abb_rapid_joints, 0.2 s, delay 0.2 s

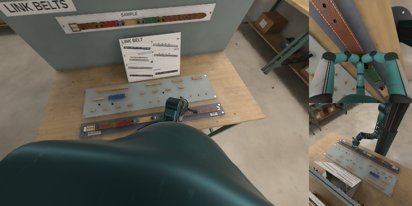R joints -3 -2 120 -22 -84 -150, 412 -22 24, 1 0 -100, -85 52 -1, 8, tips 0 -12 135, 10 6 135, -11 6 135. Torso joints 725. Base. Head 19 62. Camera 89 20 743, 44 15 -89, 33 -95 0
MoveAbsJ [-3.3,-1.6,120.2,-21.8,-84.1,-149.7], vmax, fine, tool0;
g_MoveTo 7.9;
Set_thumb [0.0,-12.4,135.0];
Set_index [10.4,6.0,134.8];
Set_middle [-10.6,6.1,134.9];
Set_torso [725.3];
Set_base [0.0,0.0,0.0];
Set_head [19.0,62.4];

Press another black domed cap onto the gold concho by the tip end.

MoveAbsJ [-3.2,-1.2,121.2,-21.6,-85.8,-150.3], vmax, fine, tool0;
g_MoveTo 12.2;
Set_thumb [0.0,-13.8,135.0];
Set_index [12.5,7.1,134.7];
Set_middle [-12.6,7.1,134.8];
Set_base [-0.1,0.0,0.0];
Set_head [18.9,62.4];
